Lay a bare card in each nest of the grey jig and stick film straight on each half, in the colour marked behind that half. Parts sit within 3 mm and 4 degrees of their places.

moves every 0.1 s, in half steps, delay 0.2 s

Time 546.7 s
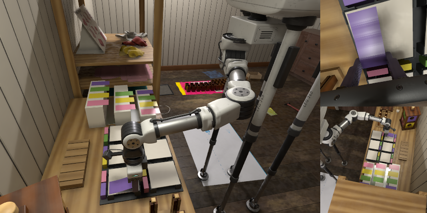C534 R484661356501600500481500598050e569585381

hold
hold
hold
R500498500
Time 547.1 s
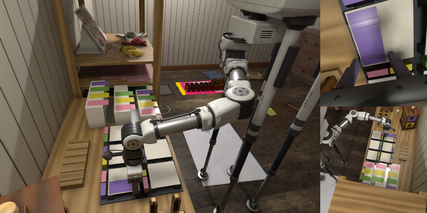C534 R484661356500600500481500598062e569585381

R500490504
R498484513502500499500
R497484527507500501500
R495492537510500501500
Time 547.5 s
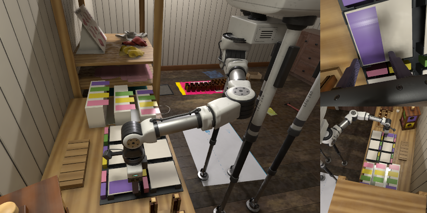C534 R484660357501600500481500598062e569584381

R495502537508500502500
R494510531507500501500
R496516518
R497516506
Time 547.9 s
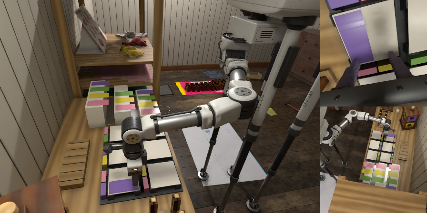C534 R483659363500600505481495598062e570585381

R486510499
R469504494
R444504490e444502518
R428504486e419504527
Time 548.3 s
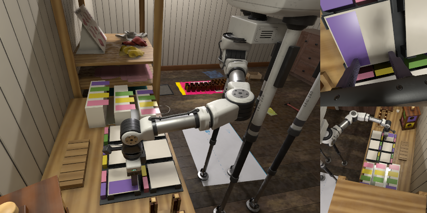C534 R481661364500600506481494598062e569587381

R419504486e410504537
R424504488e413508542
R450504493e440502529
R476504498e477502515
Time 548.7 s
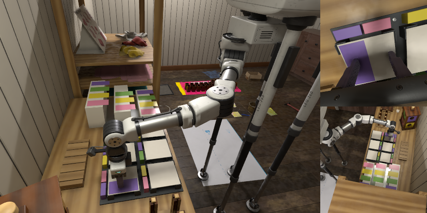C534 R468661362501600506480494598062e555587386

Re497502504
hold
R498504501501502502500
R498492505
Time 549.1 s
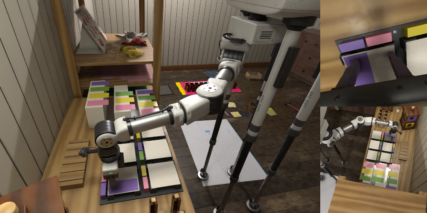C534 R464661361500600506480494598062e547588390

R501472513
R502450529
R504436548498500501500
R506440572e533462481
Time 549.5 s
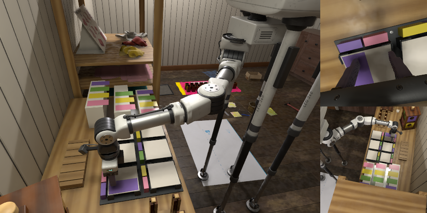C534 R464658363500600507481494598062e548587389

R508458592e532466484
R509474605499500498500e524474489
R507482611e515484494
R508488612499500498500e507490496
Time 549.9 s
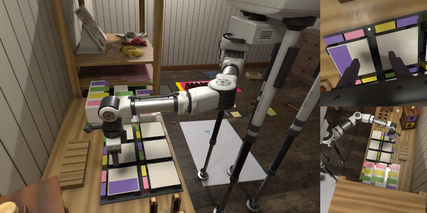C534 R465647380499600505481495598062e555579385

R510490611e500490500
R508494612e495488503
R508496612499500498500
R507496611
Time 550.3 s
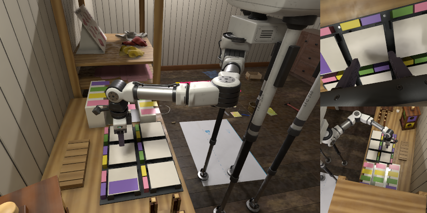C534 R467644402500600504481496598062e556576385

R507492611
R507494611498500501500e468492513
R508496612e466488517
R508496612e457490522
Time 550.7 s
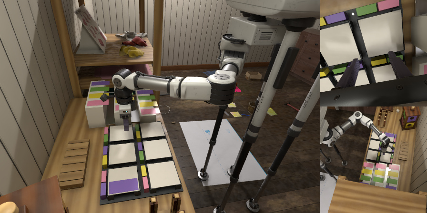C534 R468643424500600502481498598062e551575387

R510500611499500498500e453500526
R505494607e449492531
R508502604
R506498588500500500500
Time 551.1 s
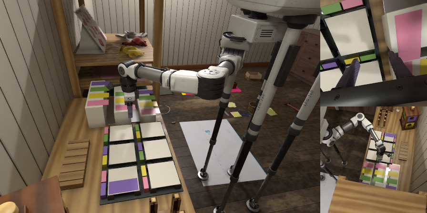C534 R470643446500600500481500598062e542574392

R507504570
R504506544
R500504521
hold
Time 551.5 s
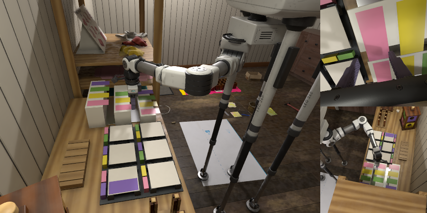C534 R471643460500600500481500598062e536574396

hold
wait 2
R501516502
R501530502499500498500
R499534503
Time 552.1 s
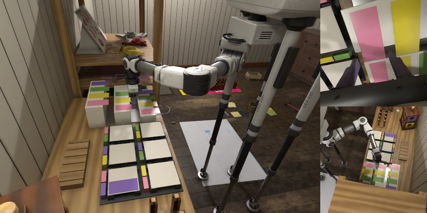C534 R471643462500600500481500598062e535575397

R496526500e491508508
R497516499e494498501
Re500494500
hold
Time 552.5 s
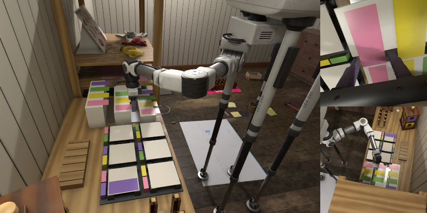C534 R471649462501600500481500598062e534577398

R498498501498500501484
hold
R500500500
hold
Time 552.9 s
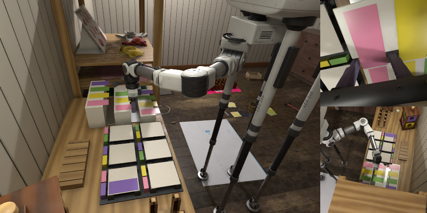C534 R471650462500600499481501598062e533577398

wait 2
R500500500502500499495
R500494500
R500488500
R500488500
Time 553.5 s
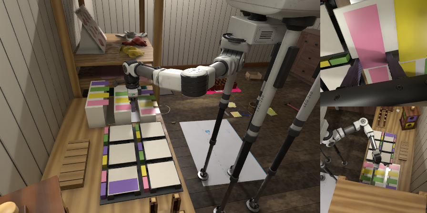C534 R471650462500600499481501598050e533576398

R500490500
hold
hold
R503496501
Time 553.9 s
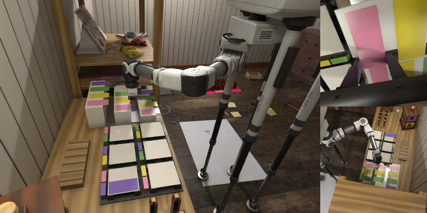C534 R470648462501600499481501598050e533576398

hold
hold
R505496502
hold
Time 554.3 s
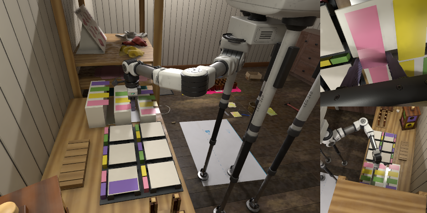C534 R470648462501600500481501598050e533576398

R503500501
hold
R502500499
hold
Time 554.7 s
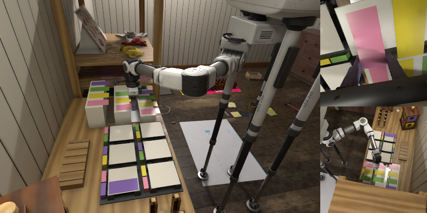C534 R471648462501600500481501598050e534576398

hold
R500478500
R502454499
R501428490
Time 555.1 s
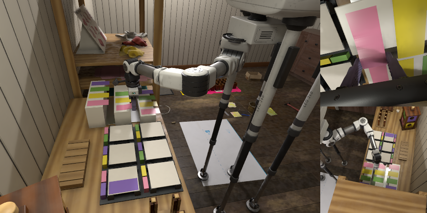C534 R471647462501600500481501598050e534576398

R504424475
R506442442e539466476
R511470409
R512494390
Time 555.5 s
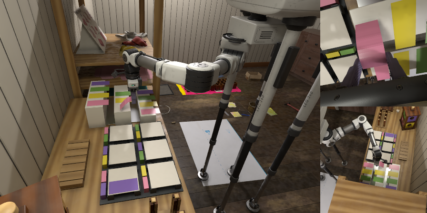C534 R472634459500600499481501598050e536571397

R511506388e569508459
R511516388e564504467
R512520390498500501500
R512522390
